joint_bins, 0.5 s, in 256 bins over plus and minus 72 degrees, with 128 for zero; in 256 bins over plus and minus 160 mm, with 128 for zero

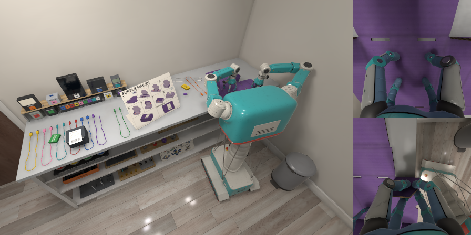R joints 81 82 -66 135 -84 85 107, 358 -274 52, 6 0 -100, -82 57 -5, 8, tips 0 -14 121, 9 0 123, 0 7 123, -7 0 123. L joints 97 7 -70 62 -93 91 129, 469 -85 15, 0 -1 -100, 57 82 -1, 71, tips 0 42 123, 42 0 123, 0 -42 124, -41 0 123. Torso joints 299. Base. Camera -615 736 973, 66 -19 -73, -28 -96 0

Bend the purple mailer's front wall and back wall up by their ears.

135 115 127 102 143 143 116 0 128 129 128 126 128 126 128 126 126 130 128 126 128 128 128 128 128 128 128 143 128 128 128 128 128 128 128 128 128 128 128 127 128 128 128 128
